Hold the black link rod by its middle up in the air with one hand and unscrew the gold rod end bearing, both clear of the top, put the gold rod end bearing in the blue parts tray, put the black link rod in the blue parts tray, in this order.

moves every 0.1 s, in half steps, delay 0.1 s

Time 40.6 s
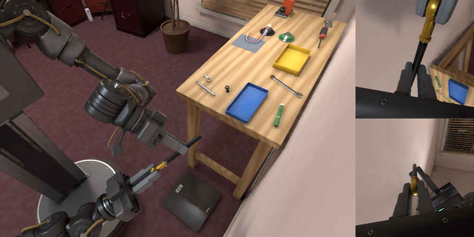C552 R482625304580466549463536586012e367637245 L499618313576562479475556579011e458637382

R500498500391546431500
R500498500393546433500
R500498500391546431500
R500498500391546433500e528462484
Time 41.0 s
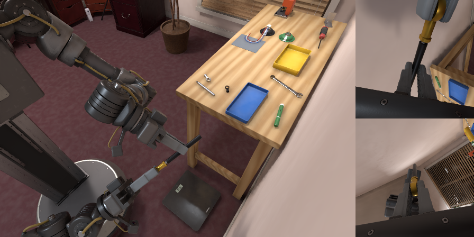C552 R482624304580466549513590540012e371631241 L499618313575562479475556579011e458637382

R500500500391546431500
R500500500393546431500
R500500500391546431500
R498498500393546431500e529464494
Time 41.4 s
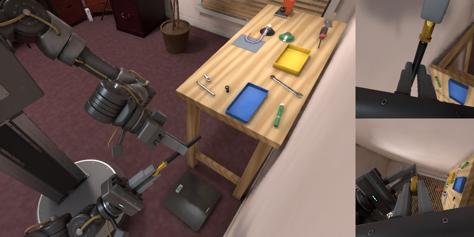C552 R482625304580466550554577465012e376624239 L499618313575562479475556579011e458636382

R498498500391546431500
R498498500393546431500
R498498500391546431500
R498500500393546431500
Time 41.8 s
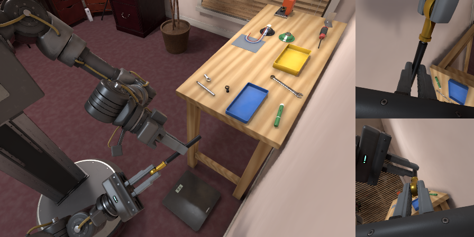C552 R482625304580466549554505416012e382618238 L499618313575562479475556579011e458637382

R498500498393546431500e525466508
R498500498398542436500
R498498500431528458500
R498500500469514480500
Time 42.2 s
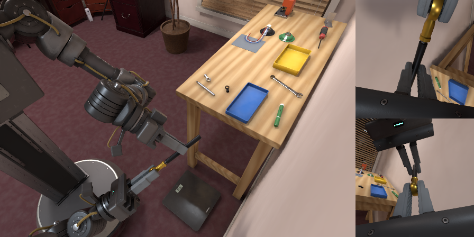C552 R481625303580466550519436425012e386612239 L499618313575563479475556579011e458637382

hold
hold
hold
R498500500502500500520
hold
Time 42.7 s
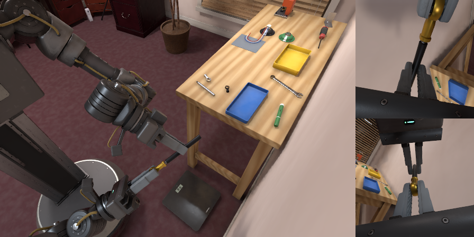C552 R481625303580466549517433427012e386612240 L499618313575563479475556579011e458637382

hold
hold
hold
hold
R500498500520490513500
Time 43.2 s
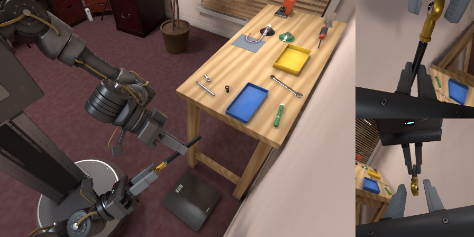C552 R481625303580466549517434427032e386612240 L499618313575562479475556579011e458637382

R500498500558474538500
R500500500591460557500
R498500500607454565500e477528495
R498500498607454567500
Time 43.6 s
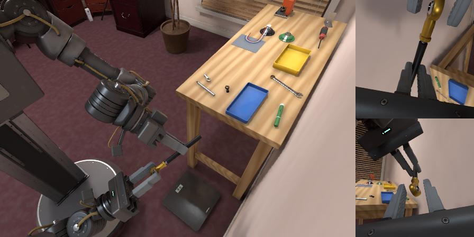C552 R481625303580466550548485413032e383616238 L499618313575562479475556579011e458637382

R500500500609454569500
R500500500607454569500
R500500500607454569500
R500498498607454567500
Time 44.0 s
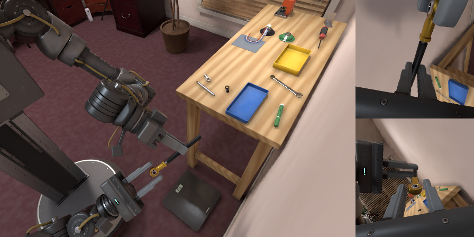C552 R481624304580466550558564450032e378623238 L499618313575562479475556579011e458637382

R498500500609454567500e475534508
R498500500607454567500
R500500500607454567500
R500500500609454569500
